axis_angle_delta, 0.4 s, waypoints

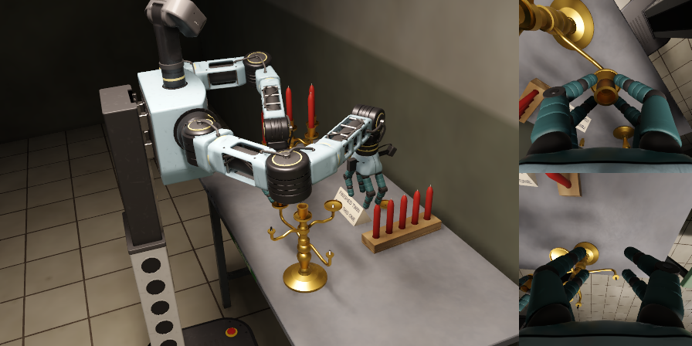R 464 -323 1059, 0 0 -100, 15 -99 0, 50, tips 19 -33 131, 19 33 131, -19 33 131, -19 -33 131. L 299 -108 975, 0 1 -100, -78 63 0, 21, tips 18 18 131, 19 -19 131, -19 -19 131, -19 19 131. Base. Camera -106 -1393 1828, 23 84 -50, 95 -30 -7

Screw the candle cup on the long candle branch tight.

right position: 0.0 0.0 0.0; rotation: -0.98 -0.16 -0.11 0.1; gripper: 5.1; thumb: 0.0 0.0 0.0; index: 0.0 0.1 0.0; middle: 0.0 0.0 0.0; ring: 0.0 0.0 0.0
left position: -0.1 0.0 0.0; rotation: 0.00 0.00 1.00 61.3; gripper: 2.0; thumb: 0.0 0.0 0.0; index: 0.0 0.0 0.0; middle: 0.0 0.0 0.0; ring: 0.0 0.1 0.0
base: 0.0 0.0 0.0
